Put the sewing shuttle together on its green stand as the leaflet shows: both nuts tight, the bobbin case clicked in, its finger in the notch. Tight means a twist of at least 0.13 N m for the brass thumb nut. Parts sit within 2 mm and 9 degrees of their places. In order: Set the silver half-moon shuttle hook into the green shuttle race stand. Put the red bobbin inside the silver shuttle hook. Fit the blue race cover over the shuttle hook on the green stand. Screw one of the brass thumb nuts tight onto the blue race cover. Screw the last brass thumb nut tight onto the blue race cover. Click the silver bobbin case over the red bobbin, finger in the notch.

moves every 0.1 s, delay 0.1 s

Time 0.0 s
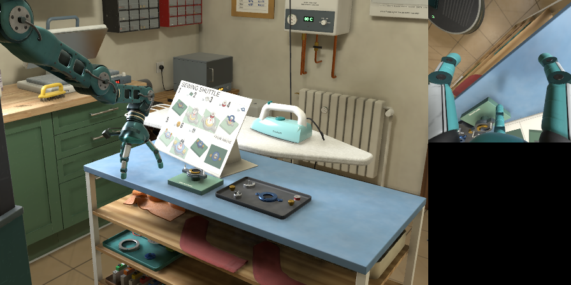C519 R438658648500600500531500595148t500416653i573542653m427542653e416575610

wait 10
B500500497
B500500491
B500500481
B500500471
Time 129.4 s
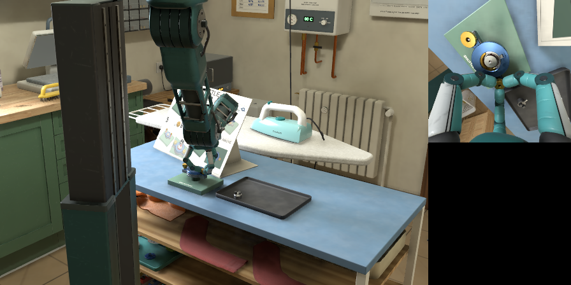C519 R496659637500600499598500480013t500485635i513508635m487508635e497601570

R500500500500556500500t500510493i486492489m515491488
R500500499500555500500
R500499500501550500500
R500499500501532500500
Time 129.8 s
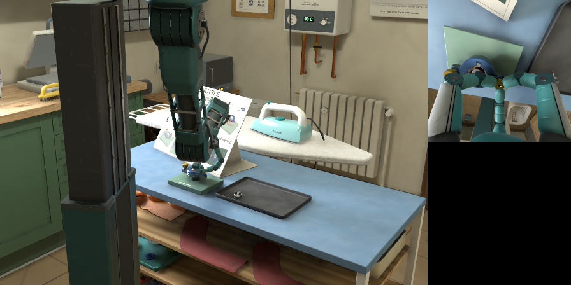C519 R497659637500600499551499414013t500485635i513508635m487508635e492607558

hold
Rt500509494i488493491m514492489
Rt500506496i491495493m511494492
hold
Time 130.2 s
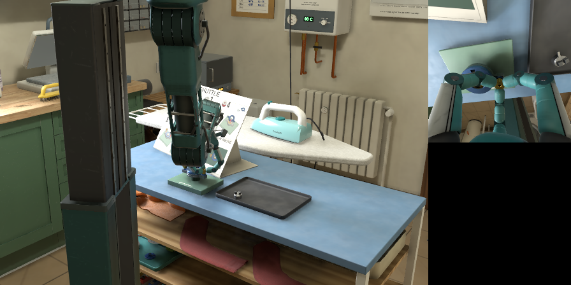C519 R496659637500600500525500403013t500485635i513508635m487508636e490608555

hold
R500499500500499500500t500503498i495497497m506497496
R500499500500495500500t500501500i499500500m501500500
R500500500500476500500t500499500i501500500m499500500
R500500499499456500500t500498500i501501500m499501500
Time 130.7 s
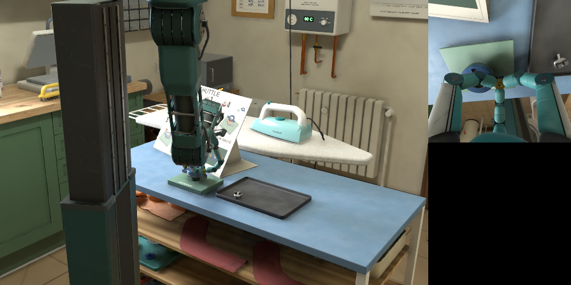C519 R496659637500600500532500405015t500485635i514508636m486508636e490608555

R500500499499447500500
R501500500500445501500
R500500501500445501500i500500499
R500500501500445500500
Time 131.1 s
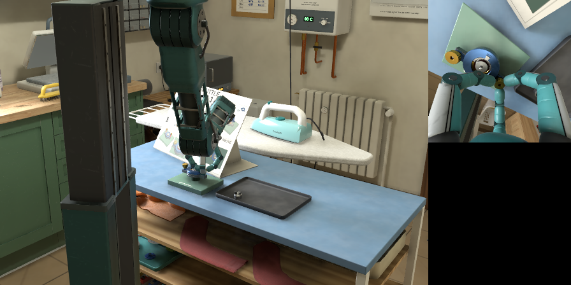C519 R497659637500600500590500456018t500483635i515509636m485508636e495604564

R500500500500445500500
R500500500500449501500t500502501i499499501m502499500
R500499500500469501500t500502500i498499500m503498499
R500499500500494500500t500506497i492495495m509495494
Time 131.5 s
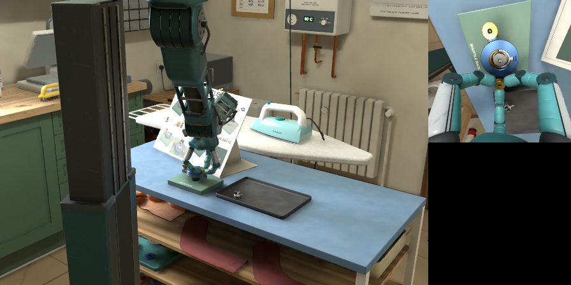C519 R496659637499600500595500530017t500483636i515509636m486508636e498596577

R500500500500523499500t500510493i486492489m515491488
R500500500500545500500t500508494i490494492m512493490
R500499500500553500500t500507495m512493491
R500499500500555500500t500509494i489493491m513492489
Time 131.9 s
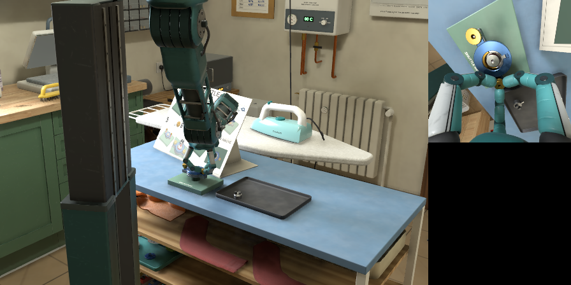C519 R497659637500600500598500479014t500485635i513508635m487508636e497601570

R500500500500555500500t500510493i487492490m515491488
R500499500501554500500i486492489m515491487
R500499499501554500500
R500499500500551500500t500508495i489494492m512493491
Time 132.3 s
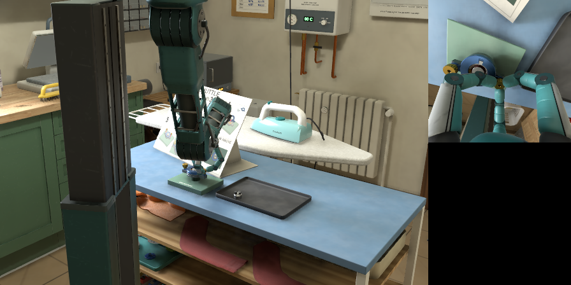C519 R497659637500600500551500414014t500485635i513508635m487508636e492607558

R500499500500531500500t500503498i496498497m504497497
R500499500501506500500t500499500i501500500m499500500
R500500500500478500500t500498500
R500500499499456500500i501501500m499501500
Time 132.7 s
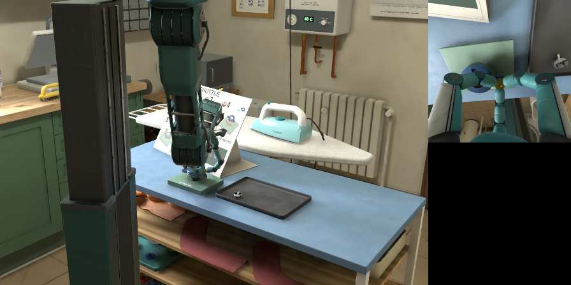C519 R496659637500600500532500405016t500484635i514508635m486508636e490608555

R500500500500447500500
R500500500500445501500
R500500500500445501500
R500500500500445500500
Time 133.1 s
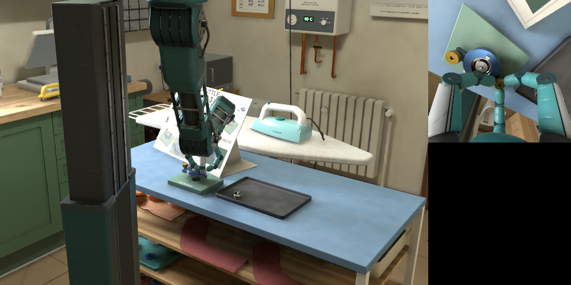C519 R497659637500600500590500456018t500483635i515509635m485509636e495604564

R500500500500445500500
R500499501500450500500t500502501i499499501m502499500
R499499500500470501500t500502499i498499499m503498498
R500500500499494500500t500507496i491495494m510494493
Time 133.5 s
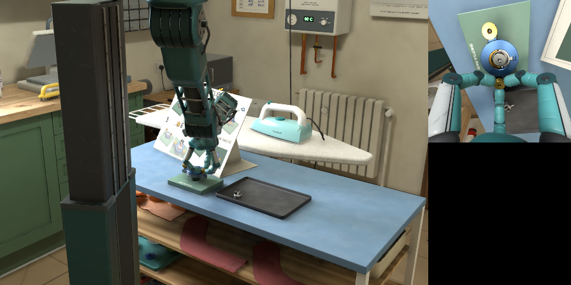C519 R496659637500600501595500530017t500483636i515509636m485508636e498597577

R501500500499522500500t500510493i487492489m515492488
R500500500500544500500t500507496i490494493m511494492
R500499500501554500500t500507496
R500499500500556500500t500508495i488493492m513493491
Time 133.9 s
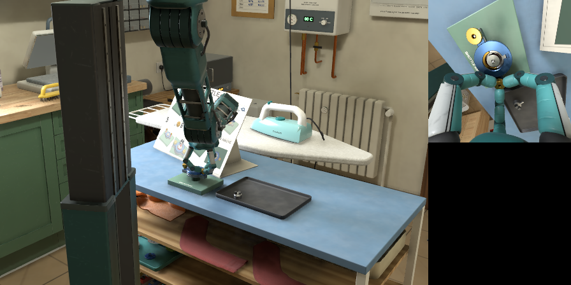C519 R496659637500600500598500479014t500485635i513508635m487508635e497601570

R500500500500555500500t500510494i487492490m514492489
R500500500500555500500t500510493i486492489m515491488
R500500500500555500500
R500500500501551500500t500508495i489494492m512493491
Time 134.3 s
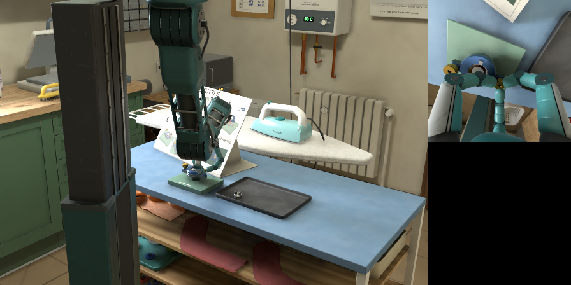C519 R496659637500600499550499414013t500485635i513508635m487508635e492607558

R500500500501530500500t500503498i496498497m504497497
R500500500500505500500t500499500i501500500m499500500
R500500500499478500500t500498500
R500500499499456500500i501501500m499501500
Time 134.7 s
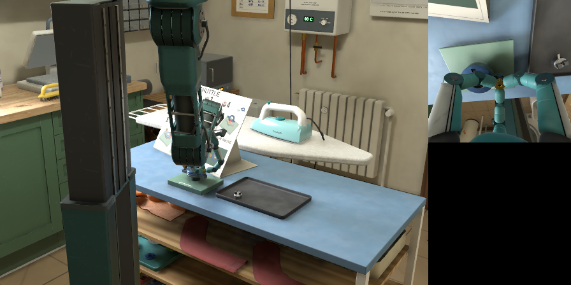C519 R496659637500600500532500405015t500484635i514508635m486508636e490608556

R500500500500446500500
R500500500501445501500
R500500500500445501500
R500500500500445500500
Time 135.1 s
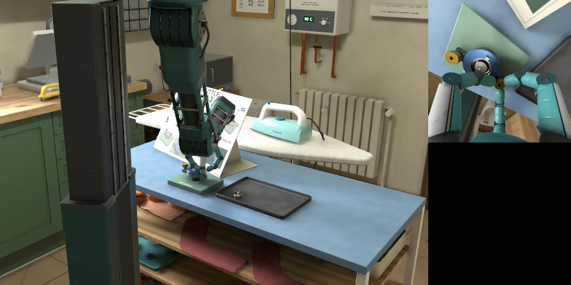C519 R497659637500600500590500456018t500483635i515509635m485508636e495605564

R500500501500445500500
R500499500500449500500t500502501i499499501m502499500
R499499500500469501500t500502500i498499499m503498498
R500500500499495500500t500507496i491495494m509495493
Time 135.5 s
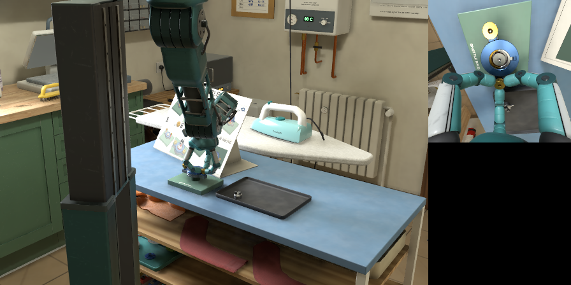C519 R496659637500600501595500531017t500484636i515509636m486508636e498597577

R501500500499523500500t500510493i486492489m515491488
R500499500500544500500i487493491m514492490
R500499500501554500500t500507495i490494493m511494492
R500499500500555500500t500508495i488493492m513493491
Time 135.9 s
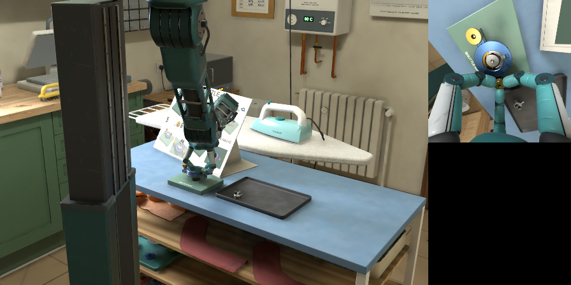C519 R496659637500600500598500479013t500485635i513508635m487508635e497601570

R500500500500555500500t500510494i487492490m514492489
R500500500500555500500t500510493i486492489m515491488
R500500500500555500500
R500500500501551500500
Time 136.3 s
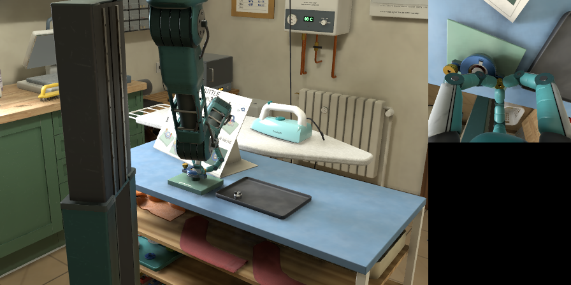C519 R496659637500600499559500419013t500485635i513508635m487508635e493606560

R500499500501531500500
R500499500501511500500
R500499500500502500500t500509494i488493491m513492490
Rt500506495i491495493m510494492
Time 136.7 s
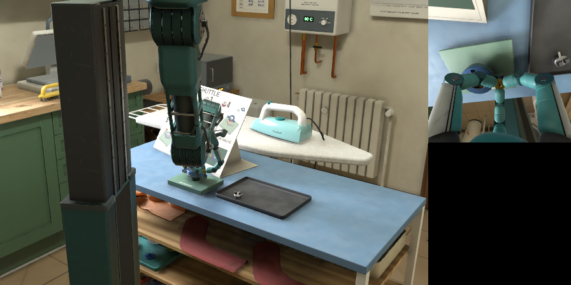C519 R496659637500600500524500403013t500485635i513508635m487508635e490608555

Rt500505497i493496495m508495495
R500499500500499500500t500502499i497498498m503498498
R500500500500494500500t500499500i501500500m499500500
R500500499500475500500
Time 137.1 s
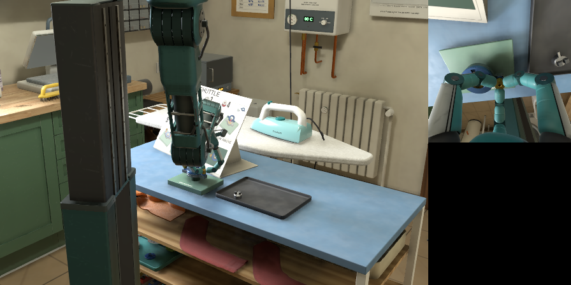C519 R496659637500600500528500404015t500485635i514508635m486508636e490608556

R500500499499456500500t500498500i501501500m499501500
R500500500500447500500
R501500500500446500500
R500500500500445500500
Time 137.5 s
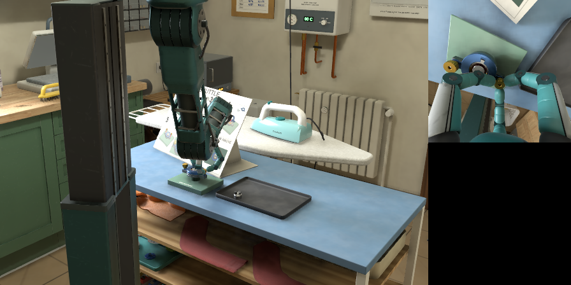C519 R496659637500600500579500439018t500483636i515509636m485508636e493606561

R500500501500445501500
R500500500500446501500
R500499500500450500500t500502501i499499501m502499501
R500499500500469500500t500502500i498499499m503498499
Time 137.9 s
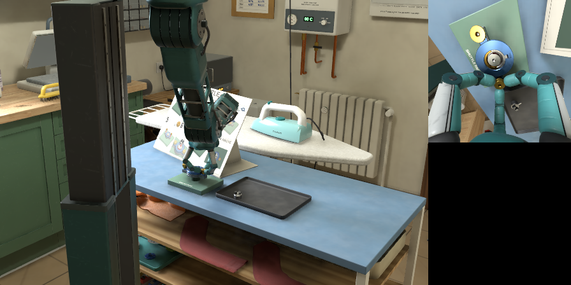C519 R497659637500600501599500516018t500483636i515509636m485509636e498599574

R500500500499494500500t500507496i491495494m509495493
R500500500499523500500t500510492i486492489m514492488
R500500500500544500500t500507495i490494493m511494492
R500500500501553500500t500507495i490494493
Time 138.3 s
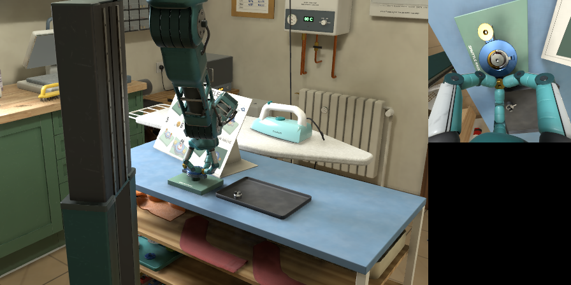C519 R496659637500600500600500510014t500485635i513508635m487508635e498597577

R500500500500555500500t500509494i488493491m513493490
R500500500500555500500t500510494i487492490m514492489
R500500500500555500500t500510493i486492489m515491488
R500500499500555500500
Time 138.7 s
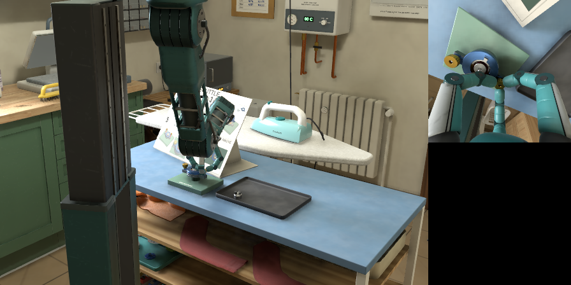C519 R496659637500600500575500433014t500485635i513508635m487508635e494605563

R500499500500551500500
R500499500501531500500
R500499500501511500500
Rt500507495i490494493m511494492
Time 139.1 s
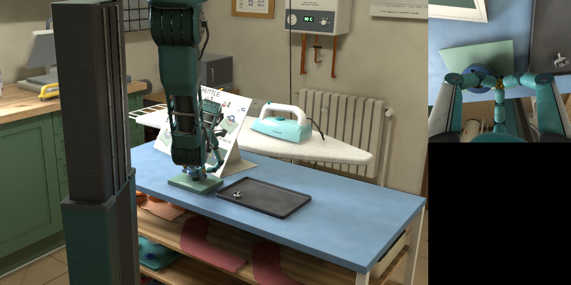C519 R496659637500600500525500403014t500485635i513508635m487508635e490608555

hold
Rt500509494i488493491m513493490
Rt500507495i490495493m510494492
Rt500503498i495497497m505497497
R500499500500499500500t500499500i499500500m501500500
R500500500500486500500i501500500m499500500
R500500499500465500500t500498500i502501500m499501500
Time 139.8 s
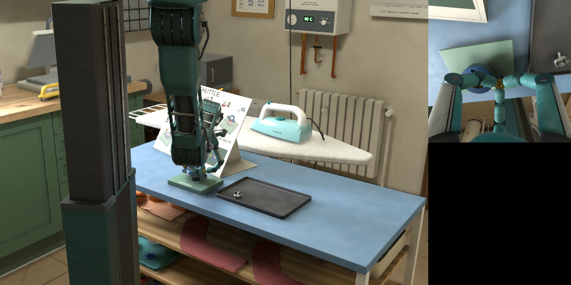C519 R496659637500600500525500403014t500485635i513508635m487508636e490608555

R500500499499451500500
R500500500500446500500
R500500501500446500500
R501500501500446500500
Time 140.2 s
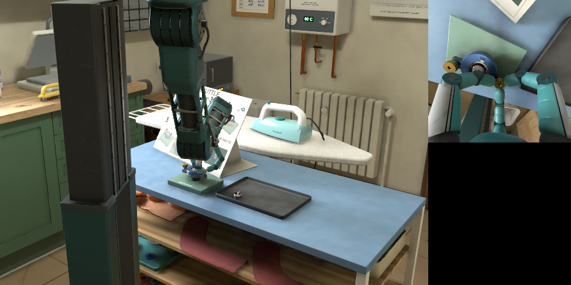C519 R496659637500600500579500438018t500482635i515509635m486508636e494605562

R500500500500446501500
R500500500500445501500i499500500
R500499500500458500500
R499499500499480500500
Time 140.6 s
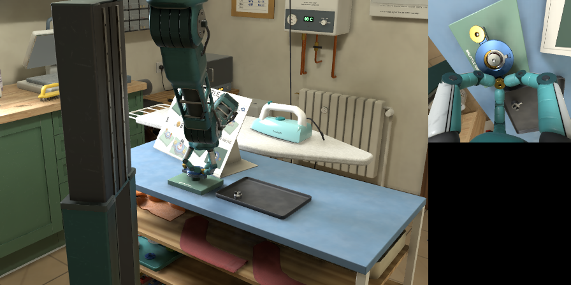C519 R497659637500600501599500516018t500482635i515509635m485508636e498598576

hold
hold
Rt500504501i497498501
Ri501500501
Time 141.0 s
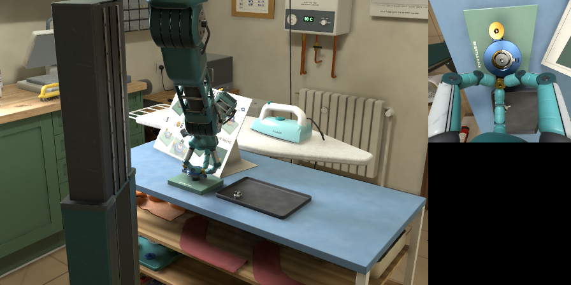C519 R496659637500600500594500533018t500483635i515509636m485509636e498595579

Rt500504501
Rt500501498i496498497m504498498
Rt500506495i488493492m511494493
Rt500509492i485491489m514492489
R501500500500512500500t500509494i487492491m513493491
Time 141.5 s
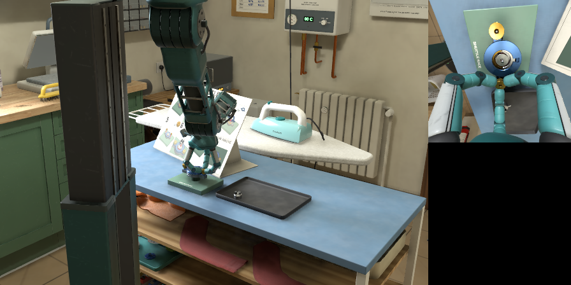C519 R496659637500600500595500533014t500486635i514508636m486508635e498595579

R501500500500534500500
R501500500500550500500i486492490m514492490
R501500500500555500500t500510493i484491488m515491488
R501500500500556500500t500512492i483490486m517490486
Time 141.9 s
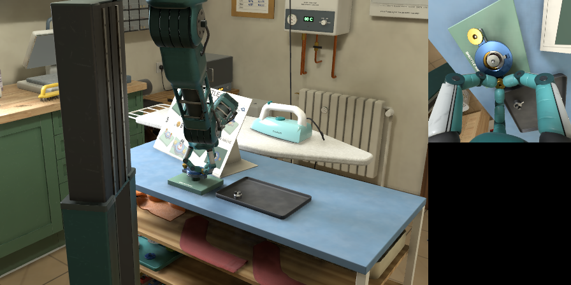C519 R496659637500600500600500490013t500486635i514508636m487508636e497600572

R501501499500556500500t500512491i482490485m518490485
R501501499501555499500
R501500499500555499500
R500500499501543500500
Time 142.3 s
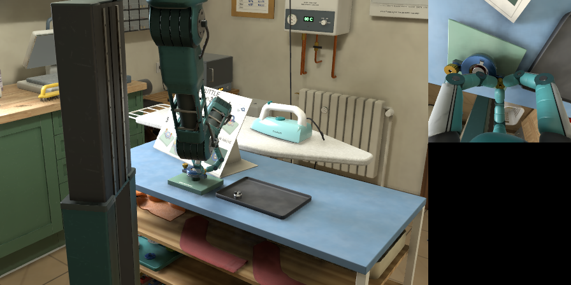C519 R496659637500600499560500420013t500486635i514508636m487508636e492607559

R500500499501522500500
hold
hold
Rt500510493i486492489m514492489
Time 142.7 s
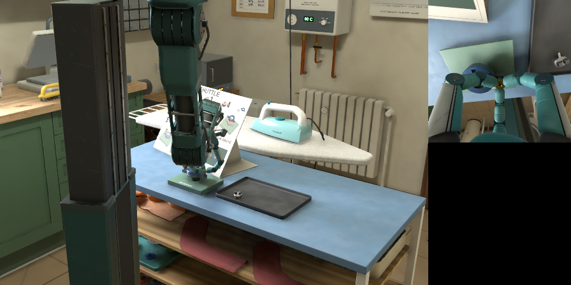C519 R496659637500600500525500403013t500486635i514508636m487508636e490608555

Rt500503498i495497497m505497497
Rt500499500i501500500m499500500
Rt500498500
Rt500498500i502501500m498501500
